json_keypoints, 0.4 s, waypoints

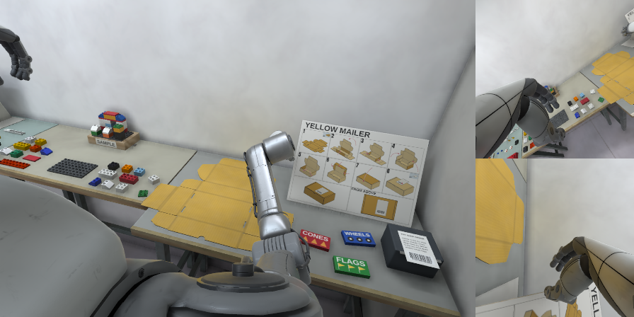R 907 -212 957, 61 -47 -64, 73 65 21, 40, tips 14 23 134, 25 79 135, 6 79 136, -11 79 131. L 506 447 1245, 0 0 -100, -100 0 0, 41, tips 14 -22 134, 25 -80 135, 6 -79 135, -11 -80 131. Base. Camera 4 -243 1437, 84 20 -50, 26 -96 6
{"right": {"points": [834.3, -155.9, 1033.9, 885.1, -231.6, 950.3, 928.8, -192.5, 963.0], "thumb": [14.0, 22.7, 134.4], "index": [24.8, 78.6, 135.3], "middle": [6.4, 79.0, 135.8], "ring": [-11.2, 79.4, 131.4]}, "left": {"points": [506.5, 446.7, 1365.1, 475.5, 446.5, 1245.2, 536.9, 446.6, 1245.1], "thumb": [13.9, -22.1, 134.0], "index": [24.7, -79.8, 135.4], "middle": [6.4, -79.5, 135.2], "ring": [-11.2, -80.3, 131.3]}, "base": [0.0, 0.0, 0.000]}

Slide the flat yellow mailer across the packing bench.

{"right": {"points": [842.4, -155.1, 1011.6, 854.8, -177.4, 890.5, 909.0, -157.8, 907.4], "thumb": [14.4, 22.6, 134.4], "index": [24.7, 78.7, 135.8], "middle": [6.4, 79.1, 135.8], "ring": [-11.3, 79.3, 131.4]}, "left": {"points": [506.6, 446.7, 1365.2, 476.1, 446.6, 1245.3, 536.9, 446.6, 1245.2], "thumb": [13.6, -22.3, 134.0], "index": [24.7, -80.0, 134.8], "middle": [6.4, -79.1, 135.3], "ring": [-11.2, -79.9, 131.3]}, "base": [0.1, -0.1, 0.000]}
